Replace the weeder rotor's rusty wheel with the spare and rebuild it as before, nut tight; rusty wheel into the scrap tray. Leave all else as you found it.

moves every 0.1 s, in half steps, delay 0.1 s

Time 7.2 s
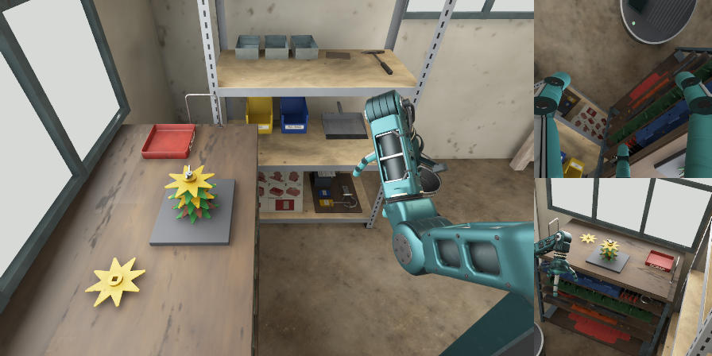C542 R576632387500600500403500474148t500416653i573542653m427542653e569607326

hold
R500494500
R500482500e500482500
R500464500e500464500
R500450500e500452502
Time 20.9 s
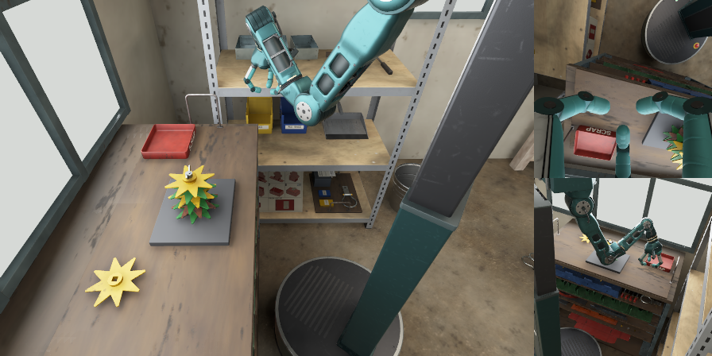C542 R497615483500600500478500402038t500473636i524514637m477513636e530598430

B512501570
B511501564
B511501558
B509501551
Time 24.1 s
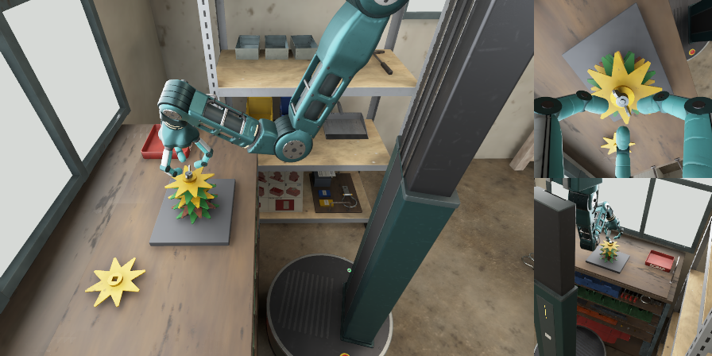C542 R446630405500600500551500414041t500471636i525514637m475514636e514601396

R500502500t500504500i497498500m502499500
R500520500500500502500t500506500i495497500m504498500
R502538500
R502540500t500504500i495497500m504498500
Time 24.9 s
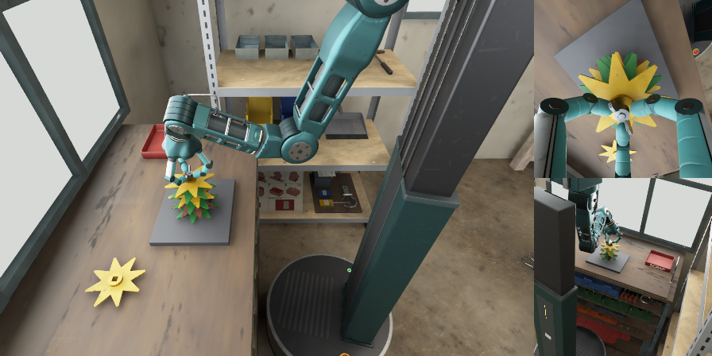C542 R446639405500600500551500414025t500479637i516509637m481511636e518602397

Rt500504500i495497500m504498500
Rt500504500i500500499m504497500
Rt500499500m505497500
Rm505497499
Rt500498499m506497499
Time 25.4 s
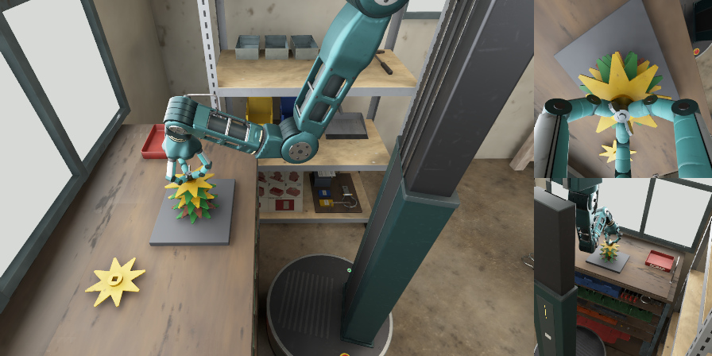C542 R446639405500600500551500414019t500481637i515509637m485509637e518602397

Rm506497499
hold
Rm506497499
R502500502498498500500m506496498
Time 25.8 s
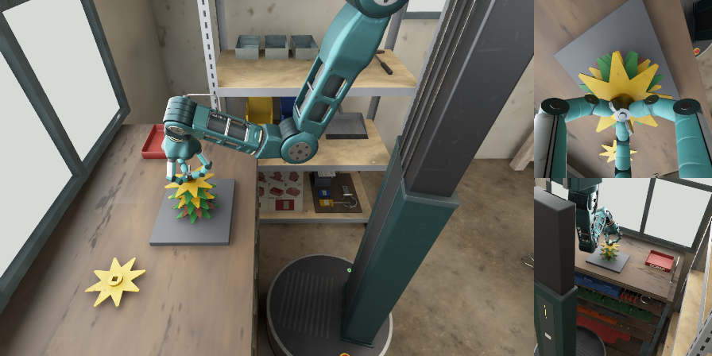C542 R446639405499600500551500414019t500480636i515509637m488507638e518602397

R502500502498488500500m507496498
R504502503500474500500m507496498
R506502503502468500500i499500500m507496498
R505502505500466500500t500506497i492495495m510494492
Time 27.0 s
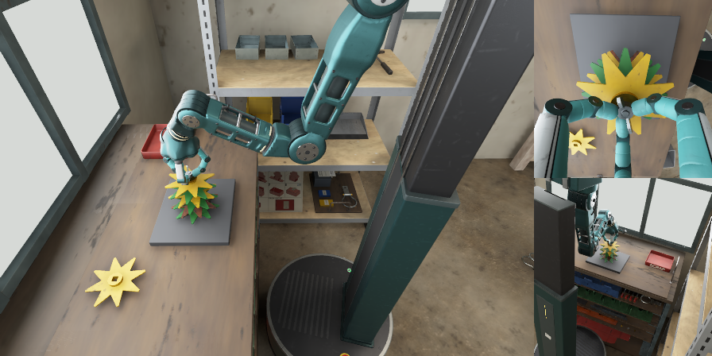C542 R446639404500600500589500455014t500484634i518510637m492504637e524604399

R504500509500478502500
hold
hold
R502500502
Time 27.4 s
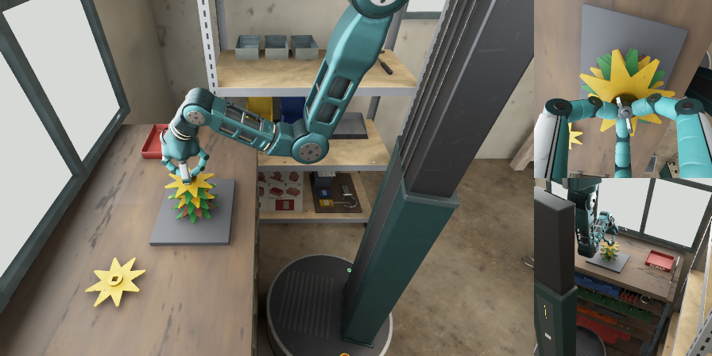C542 R446639404499600500595501469014t500484634i518510637m492504637e525604400

hold
hold
hold
R500500500500500500500
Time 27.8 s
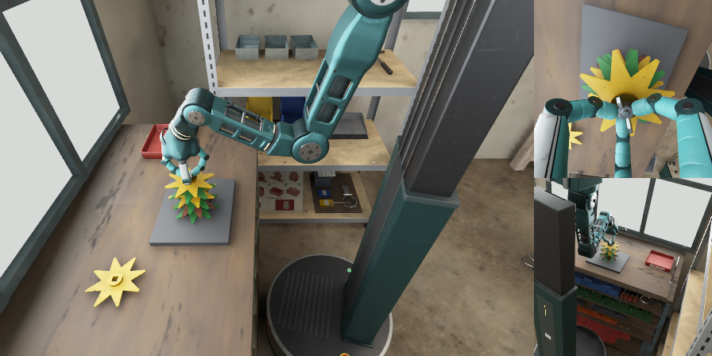C542 R446639404499600500595501469014t500484634i518510637m492504637e525604400

hold
hold
Ri477486480m519490482
Ri477486481m518491483
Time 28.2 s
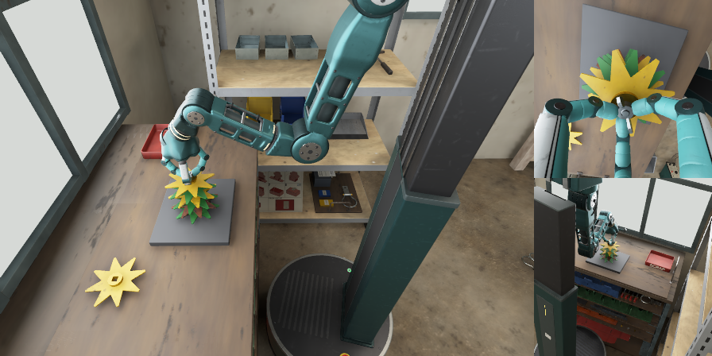C542 R446639404499600501595501469014t500485634i518510638m492504637e525604400

R501500504t500506497i488493493m510495493
R503500509498500500500t500499500i499500500m501500500
R504492511i501500500m499500500
R504480511t500498500i501501500m499501500
R496464501500502500500t500498500i502501500m499501499
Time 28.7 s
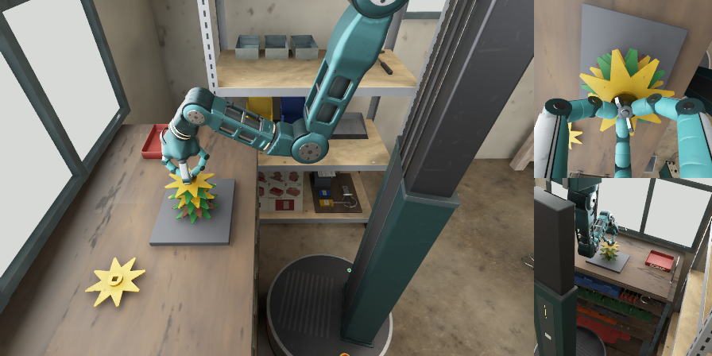C542 R446639404499600500595500469015t500484635i518510638m492505638e525604400

R486450487500506500500t500496500i503502500m499500497
R478456476500506500500t500493501i505503499m491505497
R476474473500506500500t500495501i502501499m489506499
R482492478i500500499
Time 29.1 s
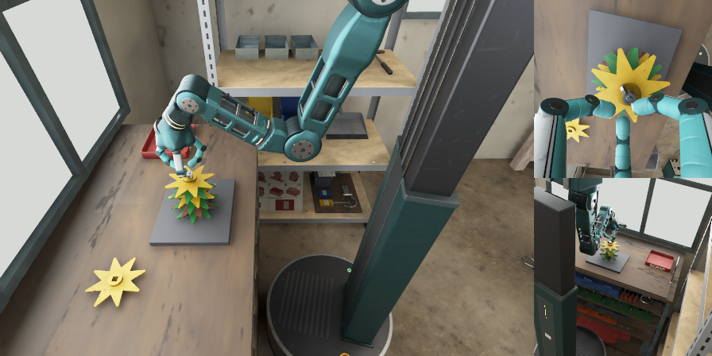C542 R444630402499600500594501466023t500479635i521512638m488507637e519603399

Rm496502500
Rt500500501i498499500
hold
hold
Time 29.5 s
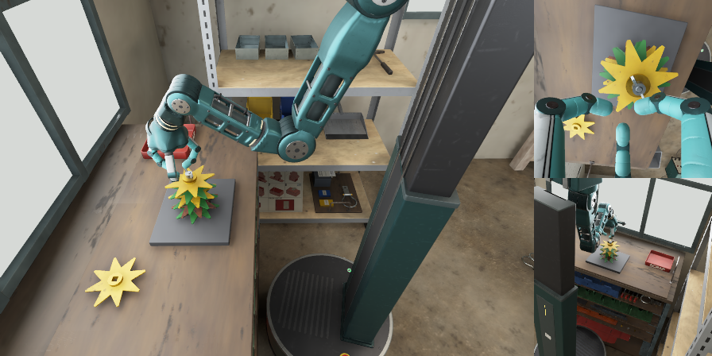C542 R441629400500600500594500465031t500476636i521512637m480512637e517602398

hold
Rt500508504i493496502m507496502
Rt500507507
Rt500507507i493496502
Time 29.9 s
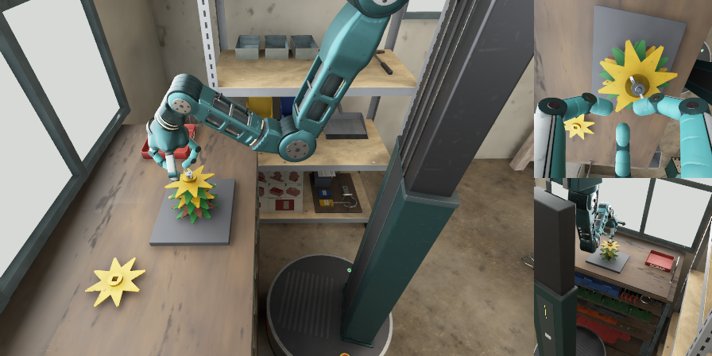C542 R441629400499600500594501465028t500478637i520511637m481511637e517602398

Rt500507506i493496502m507496502
Rt500510503i493496501m507496501
Rt500512500i493496501m507496501
Rt500511499i493496501m507496501
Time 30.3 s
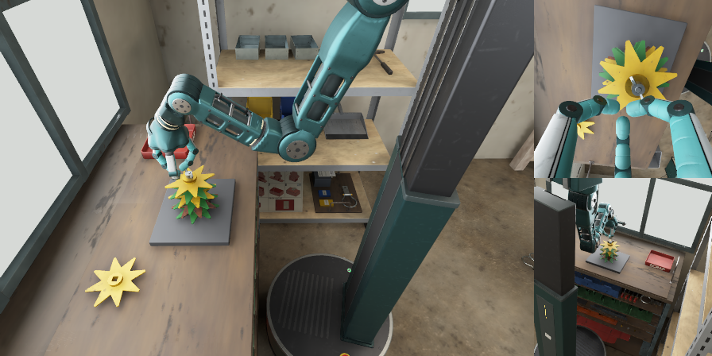C542 R441629400499600500594501465009t500488646i511506641m489506640e517602398

Ri493496500m507496500
Rt500505499i493496500m507496500
Rt500504499i493496500m507496500
Ri493496500m507496500
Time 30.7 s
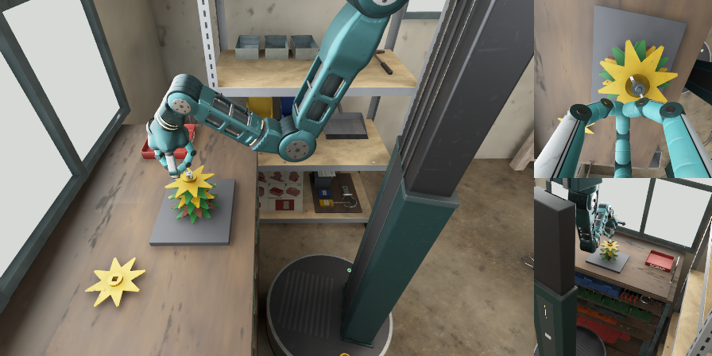C542 R441629400499600500594500465000t500494648i507504643m493504643e517602398

Rt500504499i494497500m507496500
Rt500502500i496497501m505497501
R500506500t500500502i497498502m503498502
R500512502t500500502i498499502m502499502
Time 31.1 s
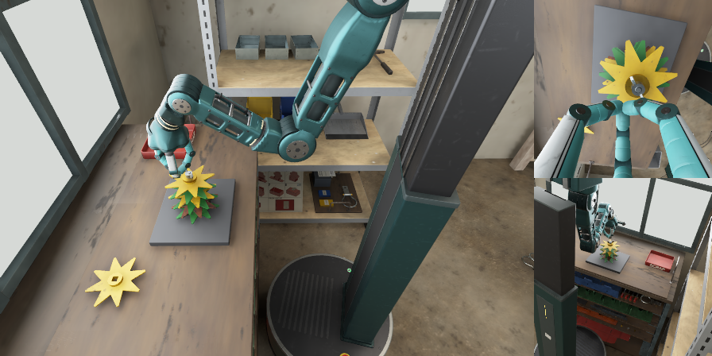C542 R441629400499600500594500465000t500492650i507504648m494504647e517602398

R500516502t500500501i499500502m501500502
R504514501i500500502m499500503
R527508495498502500500
R550502495m500500501
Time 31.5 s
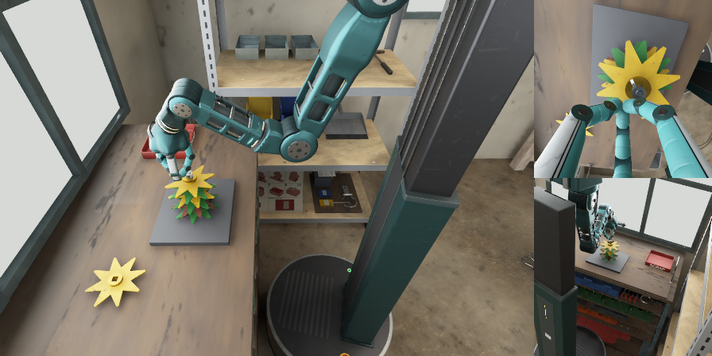C542 R442632400500600500594500465001t500491653i508504652m493504651e518602398

R557500512500500498500
R550502537i502501502
R522502557i504502503
R491500563i504502503
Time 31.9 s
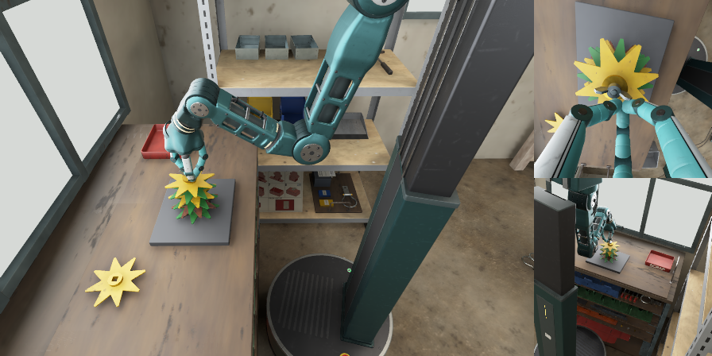C542 R451632402500600500594500465001t500490653i506504652m492505653e526605399

R462502552t500502499i501500500
R440502528t500500501i499499499
R437500491t500498502i498499498
R451500459t500497502
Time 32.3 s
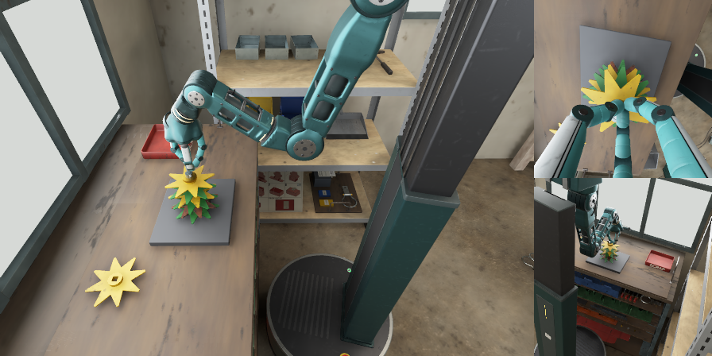C542 R446632412501600500594499465002t500493652i509505654m492505653e521603402

R474498439t500499500m502499499
R506502434
R539502452t500501499m499501501
R561500478m498501502
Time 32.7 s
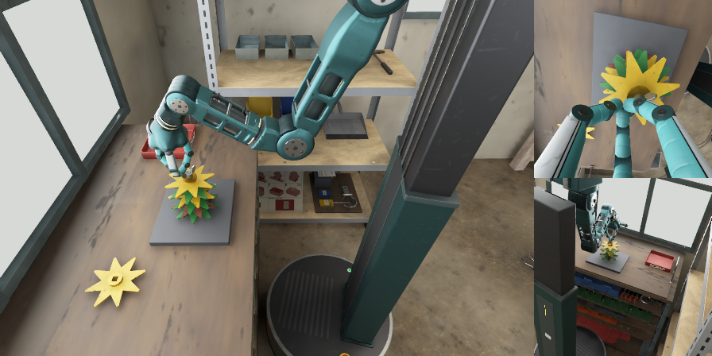C542 R440632402501600500594499465001t500490653i508505653m494504652e517602399

R565500510i497498499m499500501
R554502536m501500500
R522502557i501501502m502499499
R487502561i502501502
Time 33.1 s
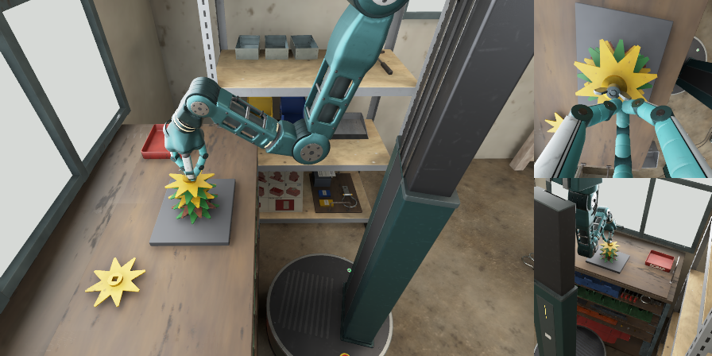C542 R452631402500600500594500465001t500490653i506503652m491505654e526605399

R460504552t500503499i501501501
R442502530500502500500i500500499
R440500493t500500501
R450498461t500499501m501499499
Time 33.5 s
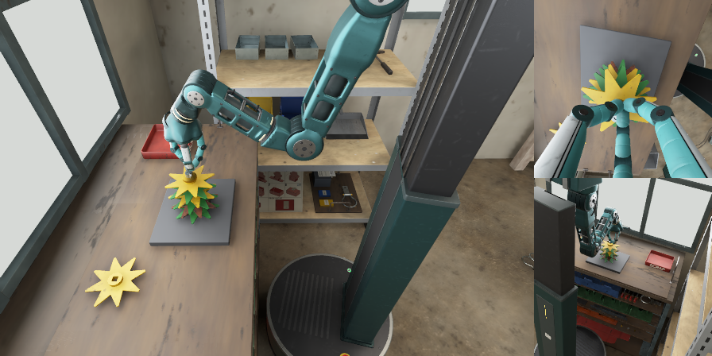C542 R446632412501600499593499464001t500492652i508505654m492505653e521603402

R474498439m502499498
R504502434t500500499
R537504450m499500499
R559500478
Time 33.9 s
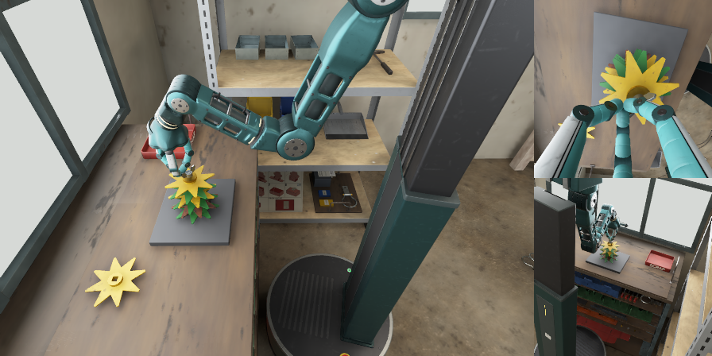C542 R441631402500600500593500464001t500491653i508505653m493504652e517602399

R565500510i497498499m501500500
R556502536m501500500
R525502555t500501500i501501502
R489500561i501501502
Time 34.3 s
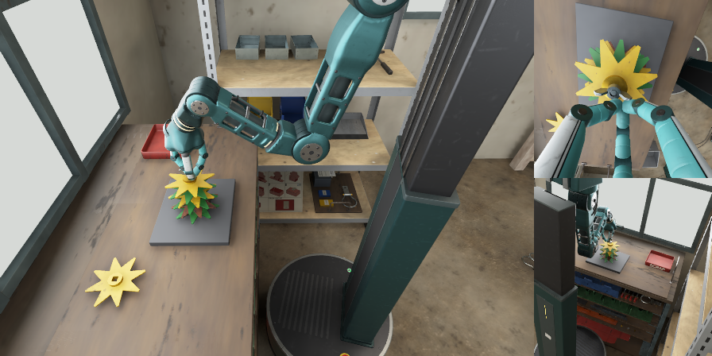C542 R452631402500600499593500464001t500491653i506504652m492505652e526605399

R460502552t500502500i501500500
R442502530
R438500493t500498501
R450500461
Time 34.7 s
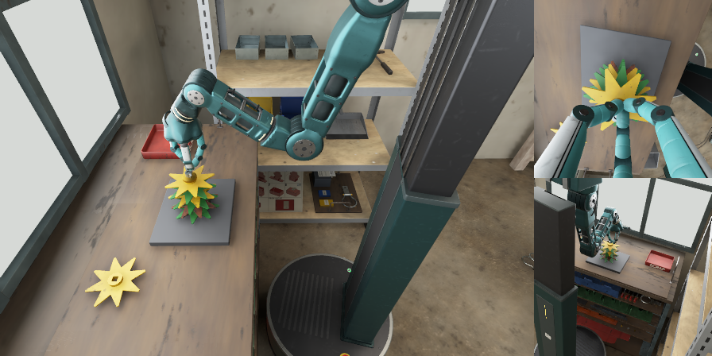C542 R448631411500600499593499464001t500493652i508505654m492505652e521603402

R474500439m502499500
R506502434t500501499
R539502450i499499499m499501502
R561500478m499501502
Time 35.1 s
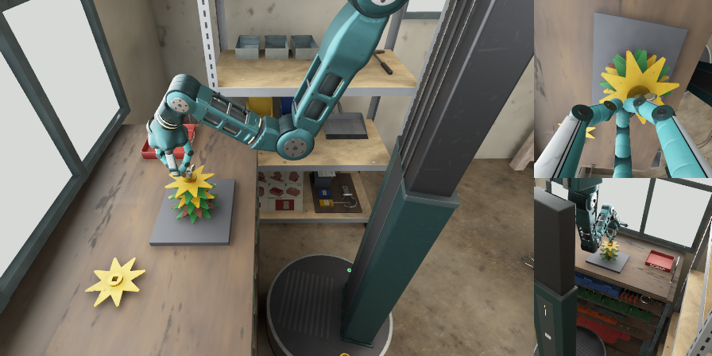C542 R440631402500600500593499464001t500491653i509505653m494504652e517602399

R565500510i497498499m500500501
R554502536t500501500m501499499
R522502557i501501502
R489502561i502501502
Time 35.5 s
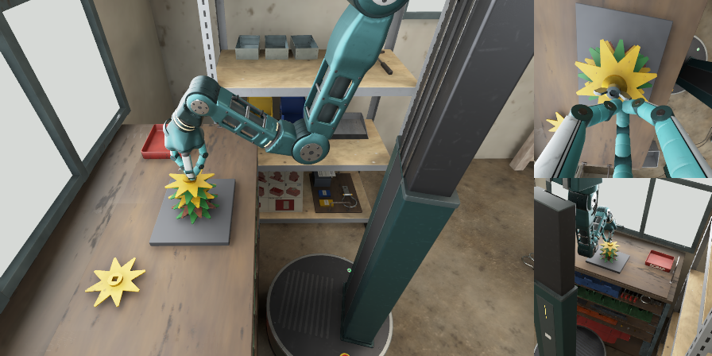C542 R452631402500600499593500464001t500491653i506503652m491505654e526605399

R460502552t500502499i501500500
R442502530
R438500493t500499500
R450500461t500498500
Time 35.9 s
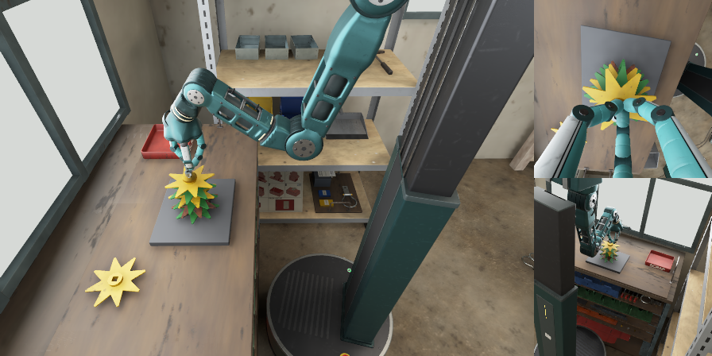C542 R446631412501600499593499464001t500492652i508505653m492505653e521603402

R474498439t500499500m502499498
R506502434t500501500m500500499
R530502448m499501499
R541500473t500501500i499499499m498501500
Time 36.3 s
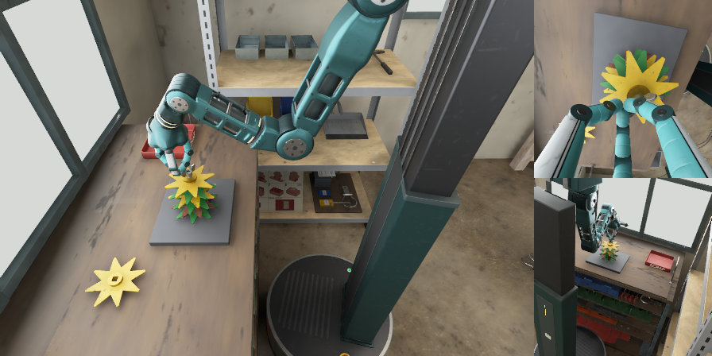C542 R440631402500600500593499464001t500491652i508505653m494504652e516602399

R541500489i497498499m500500501
R531498499i497498499
R514500502i498499499m501499500
Ri499500500
